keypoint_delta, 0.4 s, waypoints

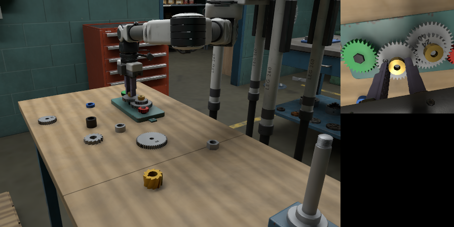R -154 347 1079, -1 100 -1, 63 0 -77, 26. Base. Camera 416, 0 38 93, 100 0 0

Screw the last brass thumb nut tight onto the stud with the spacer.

R499500501538500485469500517 B500500500
